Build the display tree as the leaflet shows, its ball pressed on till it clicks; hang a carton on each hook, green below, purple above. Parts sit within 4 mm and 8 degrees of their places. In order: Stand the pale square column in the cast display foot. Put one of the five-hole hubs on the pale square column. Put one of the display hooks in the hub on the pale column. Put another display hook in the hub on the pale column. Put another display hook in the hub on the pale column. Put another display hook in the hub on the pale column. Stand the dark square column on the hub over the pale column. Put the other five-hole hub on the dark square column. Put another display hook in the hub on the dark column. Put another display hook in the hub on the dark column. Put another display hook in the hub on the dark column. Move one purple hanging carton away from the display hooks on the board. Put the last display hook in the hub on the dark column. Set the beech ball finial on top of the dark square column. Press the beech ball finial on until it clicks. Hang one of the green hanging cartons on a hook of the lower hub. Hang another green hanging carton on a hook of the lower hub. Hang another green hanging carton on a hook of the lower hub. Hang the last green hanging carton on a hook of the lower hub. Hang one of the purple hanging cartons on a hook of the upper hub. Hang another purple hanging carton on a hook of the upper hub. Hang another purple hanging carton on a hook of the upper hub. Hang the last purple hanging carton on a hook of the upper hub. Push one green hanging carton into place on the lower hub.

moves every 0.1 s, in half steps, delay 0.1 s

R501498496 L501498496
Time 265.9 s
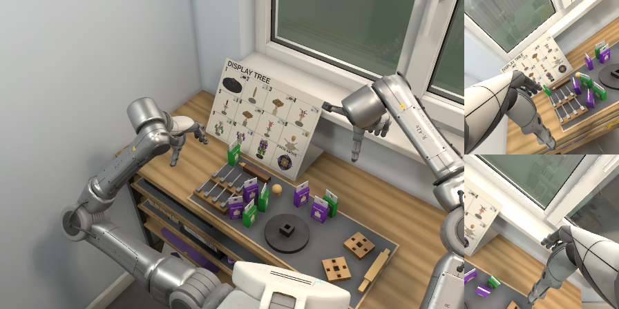C546 R578713463500600500563500578104t509490633i525612635m507613635r489613631e605684370 L458730477500600500437500422104t509510633i525388635m506387635r489387631e389742427

R501496496 L501496496
R501490497e497494503 L499490498e500492500
R499482498e498486505 L499482498e500484500
R499476496e498480505 L501476496e500478500
R501470496e497474503 L501468496e500472500
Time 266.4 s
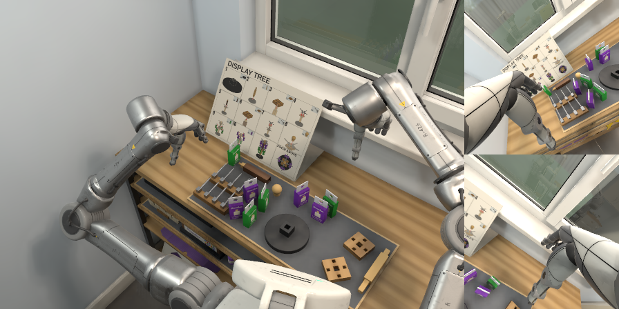C546 R578711463500600500563500577104t509490633i525612635m507613635r489613631e605683370 L458728477500600500437500423104t509510633i525388635m506387635r489387631e389741427

R501462496e497466503 L501460496e500462500
R501454496e497460503 L501454496e500456500
R501450496e495456504 L501450497e501452502
R501444497e491454503 L499444498e503448503
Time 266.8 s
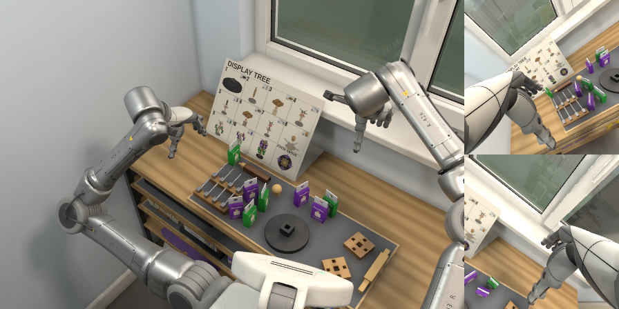C546 R578702463500600500563500577104t509490633i525612635m507613635r489613631e605672370 L458719477500600500437500423104t509510633i525388635m506387635r489387631e389730428

R499448498e492456503 L499446496e501450502
R499452496e495458504 L501450496e500454500
R501456496e497460503 L501454497e500456500
R501460496e499462504 L501458497e500460500
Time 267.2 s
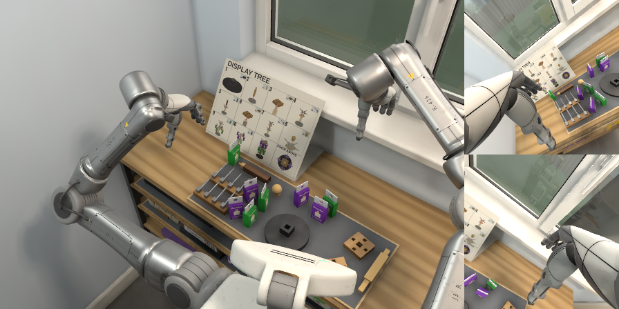C546 R578691463500600500563500577104t509490633i525612635m507613635r489613631e604662370 L458708477500600500437500423104t509510633i525388635m506387635r489387631e389720428

R501456496e498460505 L501456496e500458500
R501452497e495458504 L501452496e500456500
R501456496e495460504 L501456496e500458500
R501460496e497462503 L501460497e500460500
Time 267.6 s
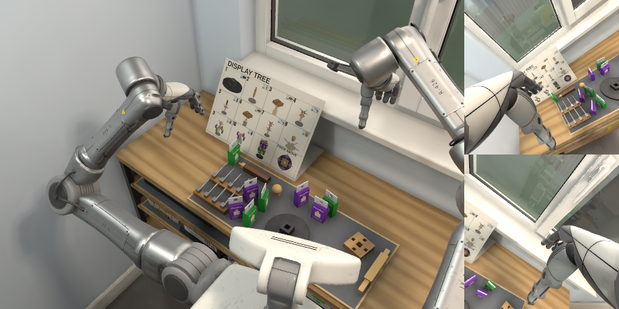C546 R578683463500600500563500577104t509490633i525612635m507613635r489613631e604655370 L458700477500600500437500423104t509510633i525388635m506387635r489387631e389713428

R501458496e497462503 L499456498e500458500
R501456496e496462506 L499456496e500458500
R501458496e496462506 L501458496e500460500
R499460496e498462505 L501460496e500462500
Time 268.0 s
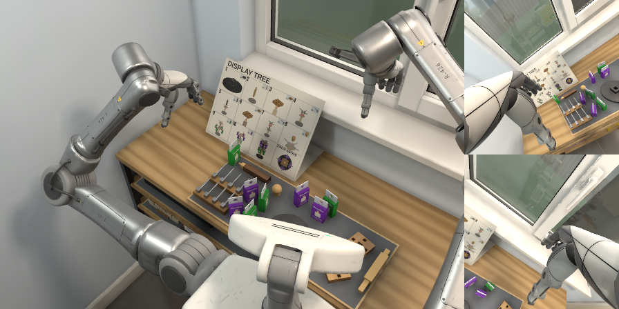C546 R578674463500600500563500577104t509490633i525612635m507613635r489613631e604646370 L458691477500600500437500423104t509510633i525388635m506387635r489387631e389704428

R499456496e496460506 L501456496e500458500
R501452496e495458504 L501452496e500454500
R501456496e495460504 L501454496e500456500
R501460496e498462505 L501458496e500460500
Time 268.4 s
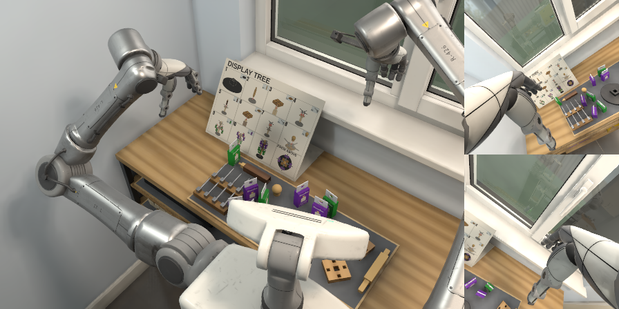C546 R578665463500600500563500577104t509490633i525612635m507613635r489613631e604637370 L458682477500600500437500423104t509510633i525388635m506387635r489387631e389695428

R501458496e498462505 L501458497e500460500
R501456497e495460504 L501456497e500456500
R501454497e495460504 L499454496e500456500
R501454496e496460506 L499454496e500458500
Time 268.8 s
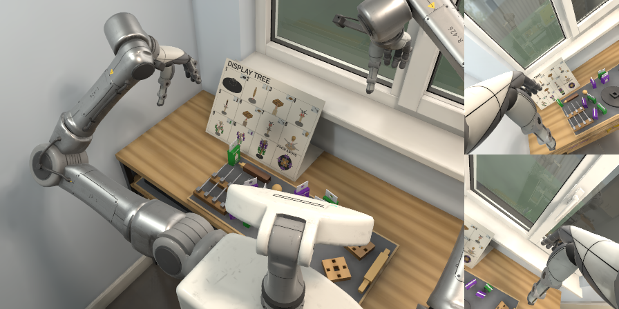C546 R578655463500600500563500577104t509490633i525612635m507613635r489613631e604626370 L458672477500600500437500423104t509510633i525388635m506387635r489387631e389683428

R500454494e495460504 L501452496e500456500
R501460496e497464503 L501458496e500460500
R501460496e496464506 L501458496e500460500
R501460496e498462505 L501460496e500462500
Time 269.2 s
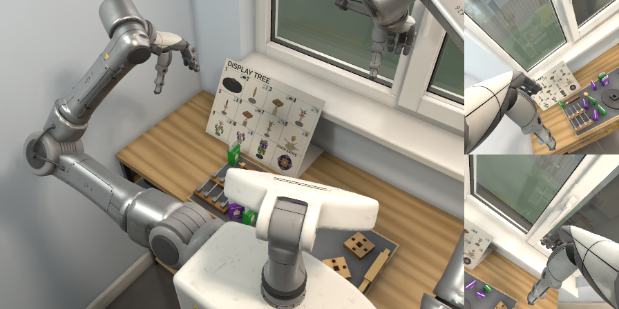C546 R578646463500600500563500577104t509490633i525612635m507613635r489613631e604619370 L458664477500600500437500423104t509510633i525388635m506387635r489387631e389676428

R501456496e495460504 L501456496e500458500
R501458496e495462504 L501458496e500458500
R499458496e496462506 L501458496e500458500
R501458496e498462505 L501458496e500460500
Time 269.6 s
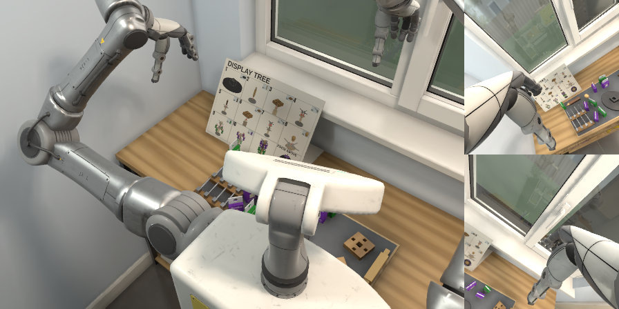C546 R578637463500600500563500577104t509490633i525612635m507613635r489613631e604608370 L458654477500600500437500423104t509510633i525388635m506387635r489387631e389666428

R501462496e499462504 L501462497e499462498
R501470496e499466504 L501468496e497466497
R501476496e499476504 L501476496e499476498
R501482496e497488503 L501484496e500486500
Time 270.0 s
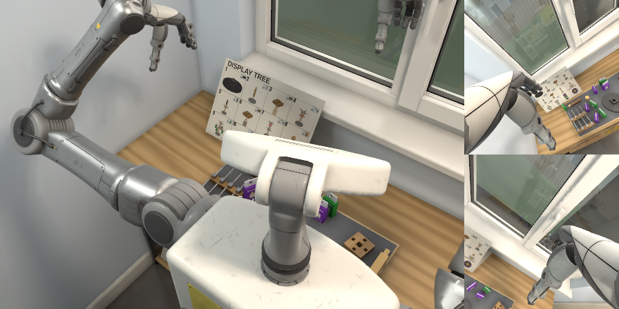C546 R578630463500600500563500578104t509490633i525612635m507613635r489613631e605602370 L458647477500600500437500423104t509510633i525388635m506387635r489387631e389659427

R501490496 L499490496
hold
L501496496
hold
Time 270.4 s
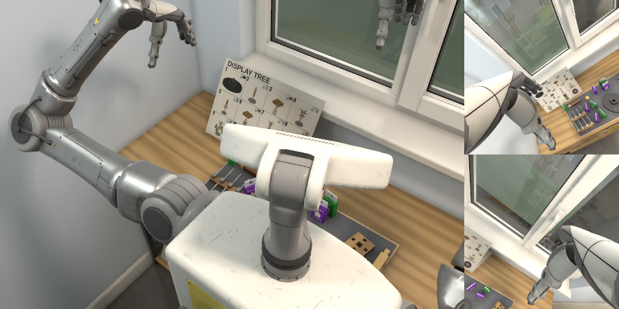C546 R578628463500600500563500577104t509490633i525612635m507613635r489613631e605600370 L458645477500600500437500422104t509510633i525388635m506387635r489387631e389658427

hold
hold
B498504500
B495513500
B491523499
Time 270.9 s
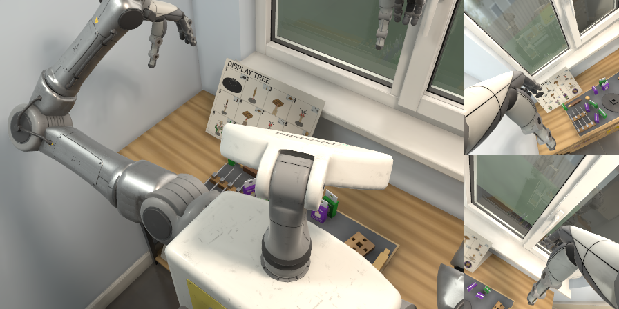C546 R578628463500600500563500577104t509490633i525612635m507613635r489613631e604600370 L458645477500600500437500423104t509510633i525388635m506387635r489387631e388658427

B487533499
B484541499
B481547499
B480551499
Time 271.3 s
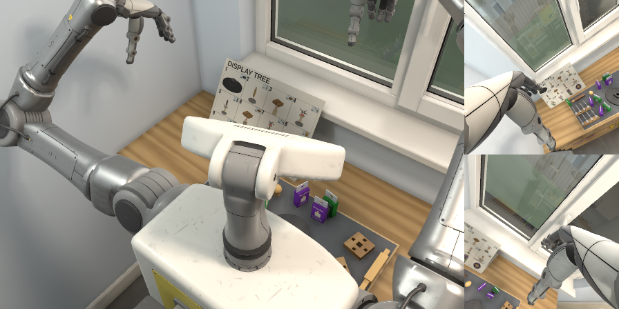C546 R561628468500600500563500577104t509490633i525612635m507613635r489613631e590599374 L442645483500600500437500423104t509510633i525388635m506387635r489387631e375658432

B479553499
B480551498
B480549498
B482544499
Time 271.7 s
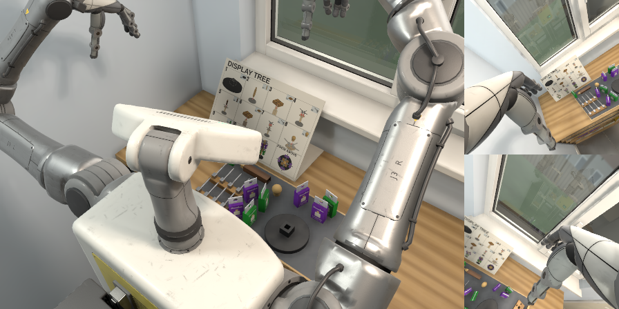C546 R536628476500600500564500577104t509490633i525612635m507613635r489613631e563600382 L417645491500600500436500423104t509510633i525388635m506387635r489387631e347658442

B486536500
B489528500
B493518500
hold
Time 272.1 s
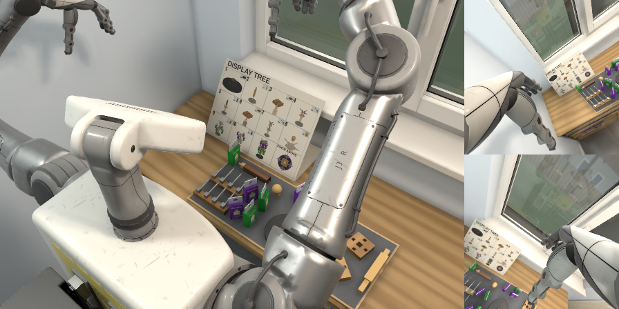C546 R523628480500600500564500577104t509490633i525612635m507613635r489613631e552600386 L404646496500600500436500423104t509510633i525388635m506387635r489387631e336657446

hold
hold
hold
hold
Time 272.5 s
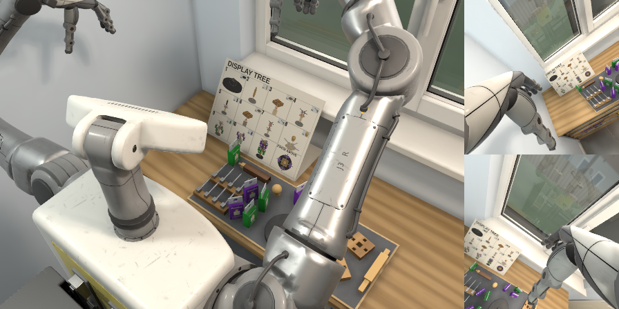C546 R525628480500600500564500577104t509490633i525612635m507613635r489613631e551600386 L405645495500600500436500423104t509510633i525388635m506387635r489387631e335657446

hold
hold
hold
hold
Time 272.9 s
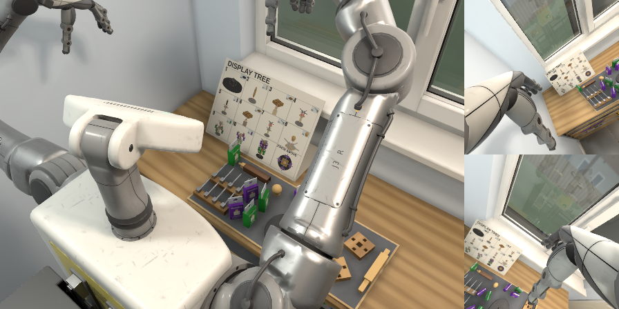C546 R523628481500600500564500577104t509490633i525612635m507613635r489613631e550600387 L403646496500600500436500423104t509510633i525388635m506387635r489387631e334658446

hold
E498502
E481515
E455536
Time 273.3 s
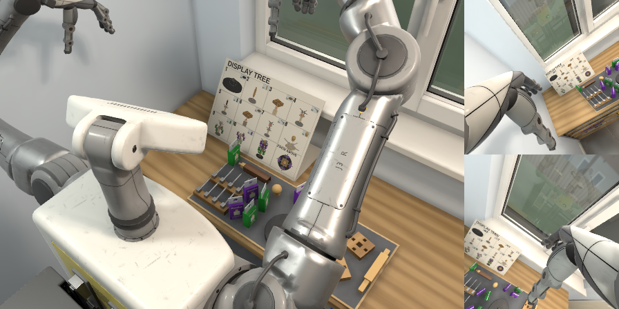C546 R524628480500600500564500577104t509490633i525612635m507613635r489613631e550600387 L404645495500600500436500423104t509510633i525388635m506387635r489387631e335658446

L499498496 E431556
E425560
E442546
hold
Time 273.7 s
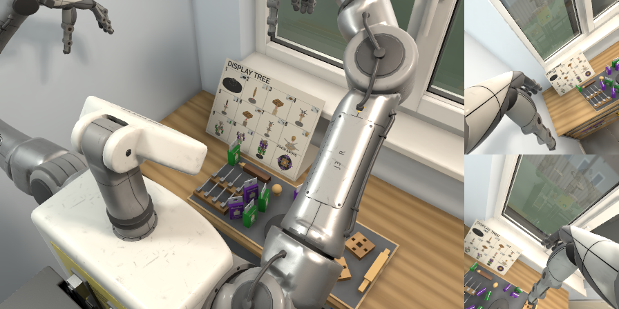C546 R524628480500600500564500577104t509490633i525612635m507613635r489613631e550600387 L404645496500600500436500423104t509510633i525388635m506387635r489387631e335658446

hold
hold
hold
hold
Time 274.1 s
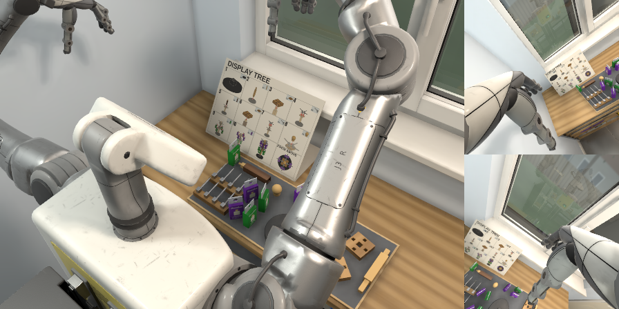C546 R524628480500600500564500577104t509490633i525612635m507613635r489613631e550600387 L404645496500600500436500423104t509510633i525388635m506387635r489387631e335658446

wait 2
L502498496
L506502498500502500500
L513508502500504500500
L522514508499506498500e509508514
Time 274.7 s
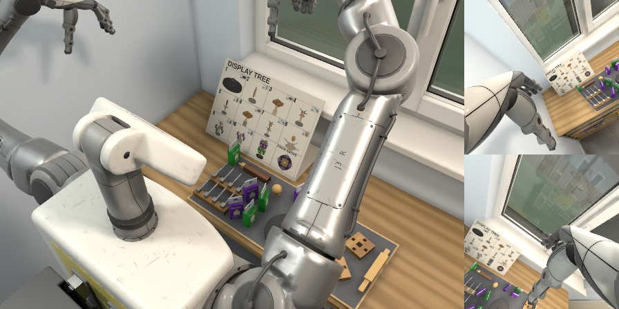C546 R524628480500600500564500577104t509490633i525612635m507613635r489613631e550600387 L405646496500600500435500424104t509510633i525388635m506387635r489387631e335658446

Re494502505 L533520511499508498500e513512518
Re494506502 L541528515499512498500e514510517
L548534517497514497500e515514521
L555536516499516496500e517512523
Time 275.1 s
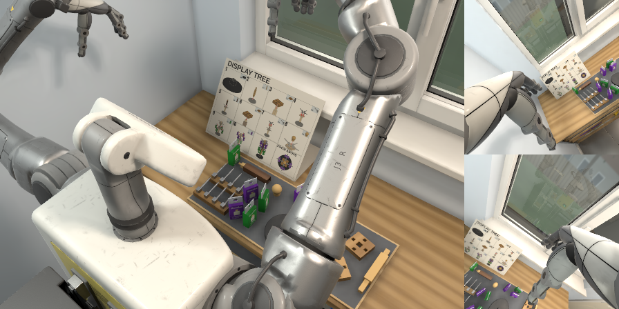C546 R524628480500600500564500577104t509490633i525612635m507613635r489613631e550600387 L412652499501600498430499429104t509510633i525388635m506387635r489387631e337659449

Re495504504 L564544514499518496500e522516526
Re495504504 L571548513499520496500e526516531
L577550513499522496500e530514532
L583554511500522497500e531516534
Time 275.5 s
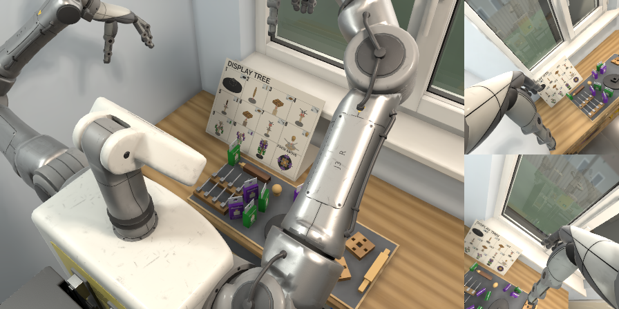C546 R524628480500600500564500577104t509490633i525612635m507613635r489613631e550599387 L429663504502600495419499441104t509510633i525388635m506387635r489387631e343662457

L587558507502524496500e534512534
L589560500500524494500e537512534
L588560496500524494500
L586560493502524496500e540512535
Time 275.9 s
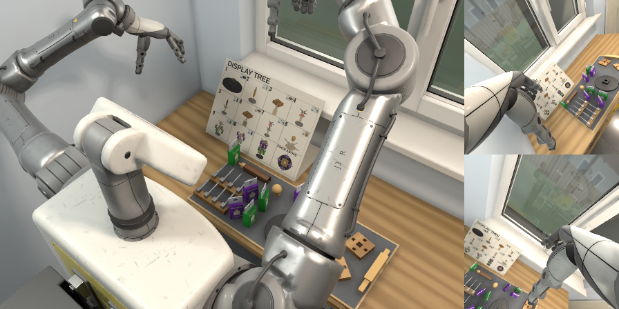C546 R524628480500600500564500577104t509490633i525612635m507613635r489613631e550599387 L445675506502600495411499454104t509510633i525388635m506387635r489387631e349662462

L583560487503526497500e537504531
L578558484503524497500e539500530
L573556480503522497500e536494527
L566556479503522497500e535496526
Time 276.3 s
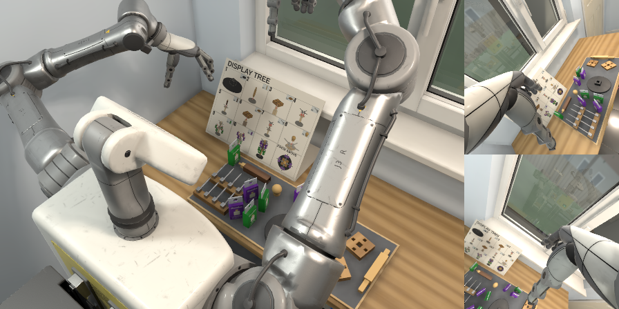C546 R524628480500600500564500577104t509490633i525612635m507613635r489613631e550599387 L463688504501600495404500471104t509510633i525388635m506387635r489387631e357662470

L557552478503522497500e532494523
L550550479503520497500e531492521
L543544479503518497500e530486519
L534540479504514499500e525492518
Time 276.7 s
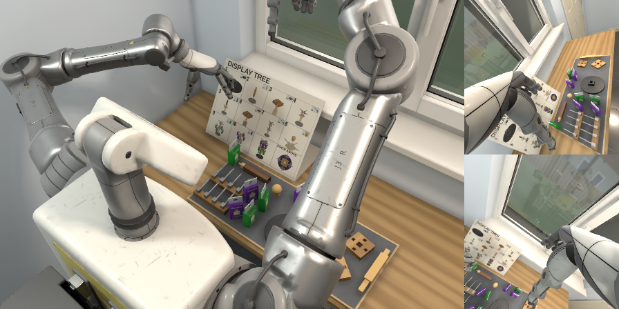C546 R524628480500600500564500577104t509490633i525612635m507613635r489613631e550599387 L475700500501600497401500487104t509510633i525388635m506387635r489387631e365660475

L529534481504512499500e523492515
Re498502504 L523530483503512500500e520492512
Re495504504 L517524486503510500500e518492509
L511518488502506499500e516494507
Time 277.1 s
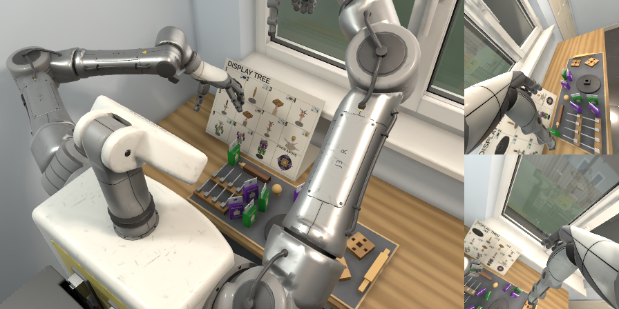C546 R524628480500600500564500577104t509490633i525612635m507613635r489613631e550599387 L481708497500600499400500497104t509510633i525388635m506387635r489387631e369657478

L506510492502504499500e510498505
L503506495e508500504
hold
hold
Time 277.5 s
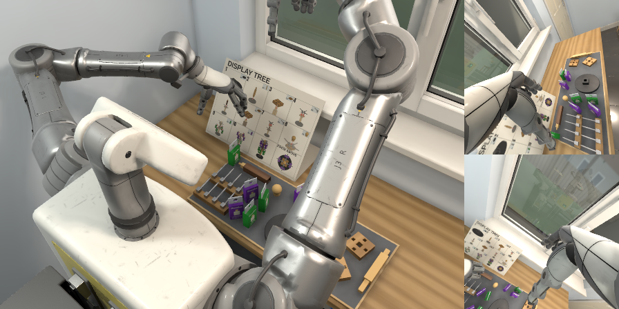C546 R524628480500600500564500577104t509490633i525612635m507613635r489613631e550599386 L482710496500600500400500499104t509510633i525388635m506387635r489387631e371655478

hold
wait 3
L500496494
L501496492
hold
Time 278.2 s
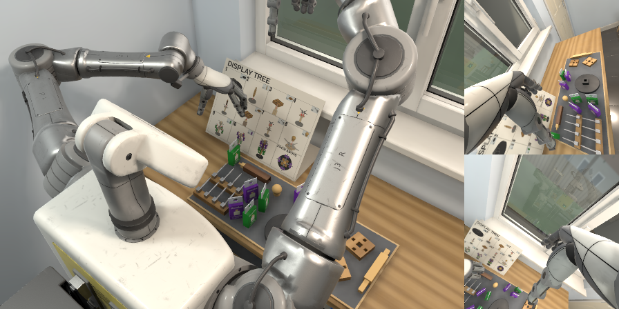C546 R524628480500600500564500577104t509490633i525612635m507613635r489613631e549600386 L482710496500600500400500499104t509510633i525388635m506387635r489387631e371655478

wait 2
R499498496
R496502495501500504500
R489506493502498512500
R482512494504498520500e518512503
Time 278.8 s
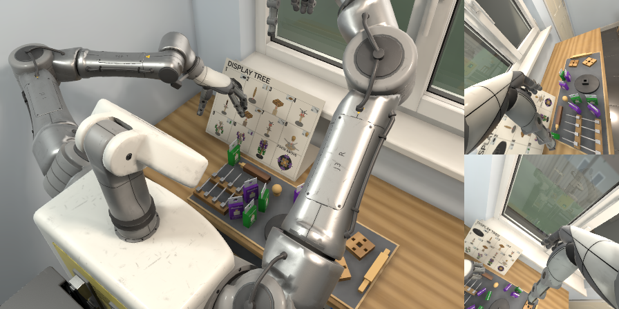C546 R523628480499600500564501577104t509490633i525612635m507613635r489613631e549600386 L482710496500600500400500499104t509510633i525388635m506387635r489387631e371655478

R475514492505498530500e526514499
R464516488504500539500e530520495
R456514485504500549500e537530495
R449508480504502560500e545534491
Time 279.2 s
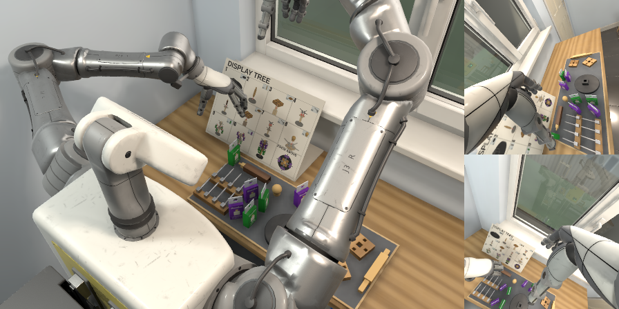C546 R515632479474597503561514578104t509490633i525612635m507613635r489613631e557604385 L482710496500600500400500499104t509510633i525388635m506387635r489387631e371655478

R447500474501506570500e551540486
R446486467498510578500e556544479
R451470460493514587500e560550475
R459454458486518595500e562556471
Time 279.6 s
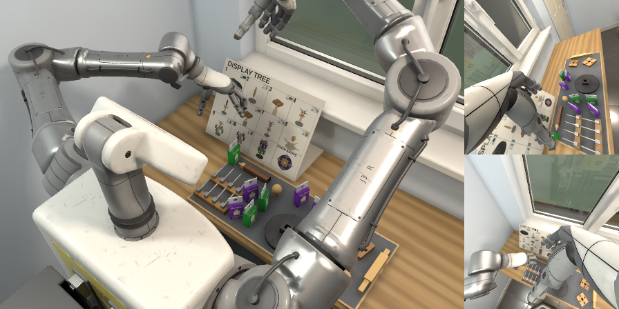C546 R503631475435576505553540575104t509490633i525612635m506613635r489613631e566609381 L482710496500600500400500499104t509510633i525388635m506387635r489387631e371655478

R475440455480522603500e564560464
R496426459471526608500e564564459
R524418464461530615500e563568454
R554418470452532617500e561572448
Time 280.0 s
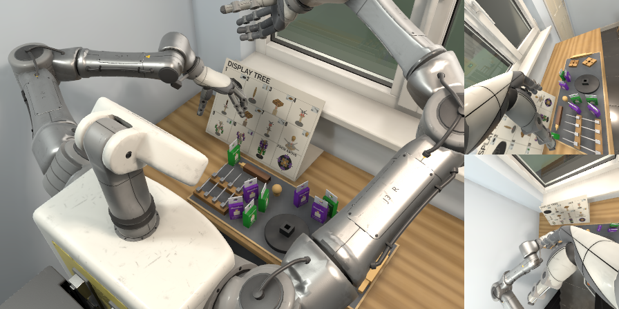C546 R496617467402515513520578559104t509490633i525612635m506613635r489613631e580620373 L482710496500600500400500499104t509510633i525388635m506387635r489387631e371655478

R581428478443532619500e557572441
R607446488435532621500e554574436
R628472496426532620500e548574433
R643506502422530618500e541566428
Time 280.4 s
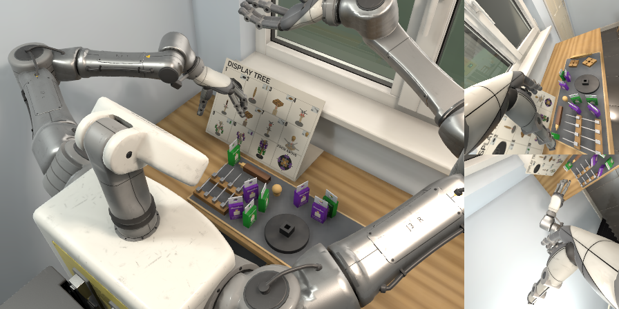C546 R517598465435445552447582520104t509490633i525612635m506613635r489613631e595636355 L482710496500600500400500499104t509510633i525388635m506387635r489387631e371655478

R649544502416528618500e536566425
R646582499414528618500e531564422
R635616493411528615500e525556418
R621650479409530609500e520550415
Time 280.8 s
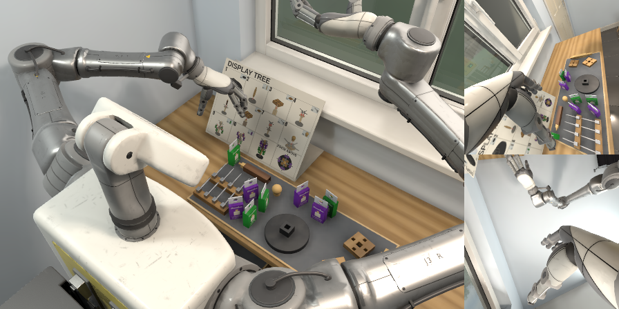C546 R546607468490457590404527502104t509490633i525612635m506613635r489613631e600645342 L482710496500600500400500499104t509510633i525388635m506387635r489387631e371655478

R610678462406534606500
R597700441402540601500e509540414
R580702422406544590500e504530418
R560692404411544575500e499520425
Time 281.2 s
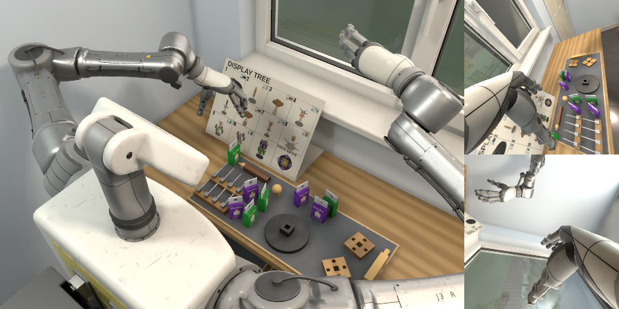C546 R574653460521541589418457539104t509490633i525612635m506613635r489613631e604657319 L482710496500600500400500499104t509510633i525388635m506387635r489387631e371655478

R546666396418542558500e497512437
R533640393427540546500e496504449
R524618396434536537500e495502457
R518596401444532529500e493504461
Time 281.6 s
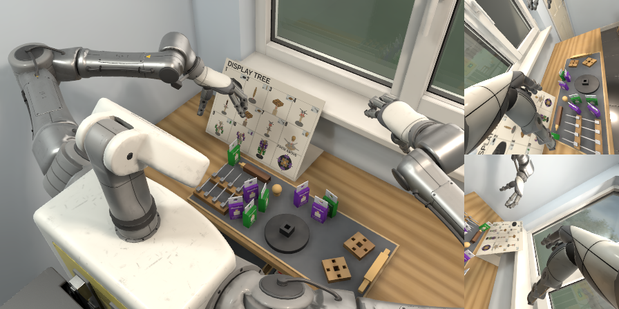C546 R583686439515585550452462579104t509490633i525612635m506613635r489613631e603659308 L482710496500600500400500499104t509510633i525388635m506387635r489387631e371655478

R512576409451526523500e495504473
R507560418457522518500e496502480 L499498498
R503546432466518513500e497502487
R501532449474514509500e498502488
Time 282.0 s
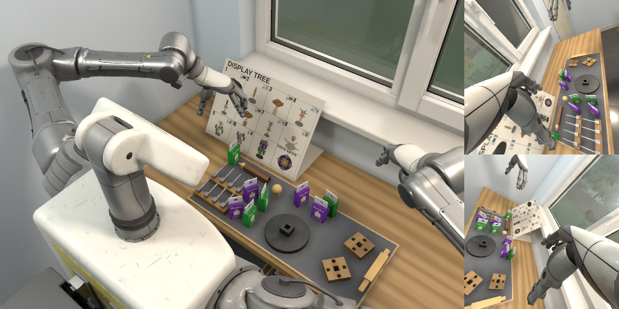C546 R586706416503599511477490597104t509490633i525612635m506613635r489613631e601659298 L482710496500600500400500499104t509510633i525388635m506387635r489387631e371655478

R500518466483508504500e499500496
R499508483491504502500e500504500 L499498498500502500500
R499500493
hold
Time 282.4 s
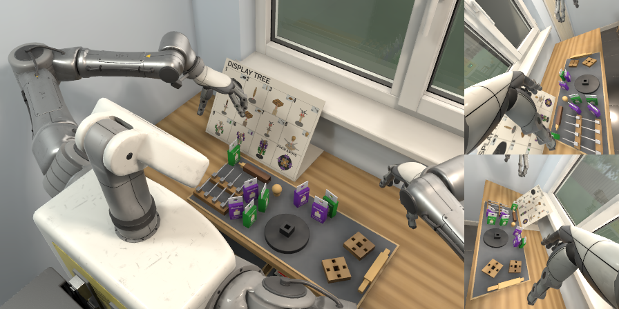C546 R586710410500600501482500598104t509490633i525612635m506613635r489613631e601659297 L482710496500600500400500500104t509510633i525388635m506387635r489387631e371655478

hold
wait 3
R497498497
R496496498
hold
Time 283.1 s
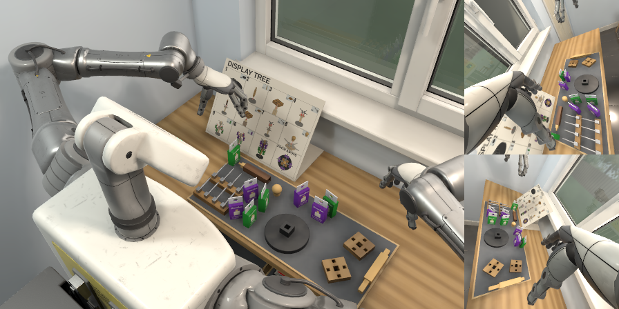C546 R586710410500600500482500598104t509490633i525612635m506613635r489613631e601659297 L482710496500600500400500500104t509510633i525388635m506387635r489387631e371655478

R497498497
hold
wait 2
Rr499483501
Rr499454491
